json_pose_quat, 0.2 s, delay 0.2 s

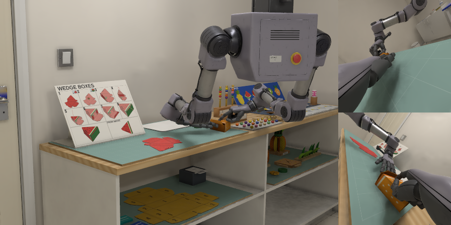R 543 -92 834, 13 38 -91, 30 87 40, 0, tips 33 78 95, 27 114 120, 5 40 64, -11 37 59, -27 36 54. L 513 85 786, 1 -37 -93, -3 93 -37, 29, tips 56 -104 74, 30 -143 97, 5 -153 102, -20 -144 98, -44 -122 85. Base. Camera -1569 935 1297, 94 -31 -17, -31 -95 0
{"right": {"position": [0.543, -0.092, 0.834], "rotation": [0.036, 0.161, 0.965, 0.204], "gripper": 0.000, "thumb": [0.033, 0.078, 0.095], "index": [0.027, 0.114, 0.120], "middle": [0.005, 0.040, 0.064], "ring": [-0.011, 0.037, 0.059], "little": [-0.027, 0.036, 0.054]}, "left": {"position": [0.513, 0.085, 0.786], "rotation": [0.003, -0.018, 0.981, -0.191], "gripper": 0.029, "thumb": [0.056, -0.104, 0.074], "index": [0.030, -0.143, 0.097], "middle": [0.005, -0.153, 0.102], "ring": [-0.020, -0.144, 0.098], "little": [-0.044, -0.122, 0.085]}, "base": [0.000, 0.000, 0.000]}

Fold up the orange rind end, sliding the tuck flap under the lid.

{"right": {"position": [0.541, -0.094, 0.825], "rotation": [0.033, 0.162, 0.969, 0.186], "index": [0.025, 0.092, 0.126], "middle": [0.005, 0.040, 0.065], "little": [-0.027, 0.036, 0.055]}, "left": {"position": [0.513, 0.083, 0.783], "gripper": 0.030, "middle": [0.005, -0.155, 0.100], "ring": [-0.020, -0.145, 0.097]}}
